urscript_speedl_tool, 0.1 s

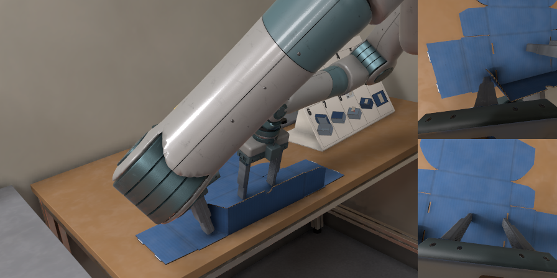R 65 605 1095, -16 96 23, 82 0 57, 90. L -67 596 912, 18 96 20, 80 -26 54, 0. Base. Camera 1402, -4 38 92, 99 10 0

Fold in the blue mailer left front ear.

speedl(in_tool([0.000, 0.000, 0.000, 0.00, 0.00, 0.00]), a=5) # right
rq_move(76) # right
speedl(in_tool([0.000, 0.152, 0.039, 0.01, -0.15, -0.05]), a=5) # left
rq_move(255) # left
set_base([0.000, 0.000, 0.00])
